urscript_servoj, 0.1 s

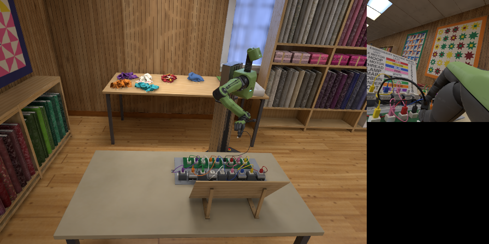R joints -43 95 125 -110 152, 365 -568 977, 38 -65 -66, -8 -73 68, 5, tips 15 33 124, 16 61 125, 7 45 63, -10 43 56. Torso joints 661. Base. Camera 973 -1887 1801, -58 66 -47, 73 68 6
servoj([-0.7426, 1.6588, 2.1891, -1.9214, 2.6495])
rq_move(241)
set_thumb([0.015, 0.033, 0.124])
set_index([0.016, 0.061, 0.125])
set_middle([0.007, 0.045, 0.063])
set_ring([-0.010, 0.043, 0.056])
set_torso([0.661])
set_base([0.000, 0.000, 0.0000])

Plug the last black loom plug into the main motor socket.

servoj([-0.7418, 1.6573, 2.1865, -1.9188, 2.6482])
rq_move(255)
set_thumb([0.016, 0.043, 0.121])
set_index([0.017, 0.050, 0.122])
set_ring([-0.010, 0.042, 0.056])
set_base([0.053, -0.002, -0.0866])
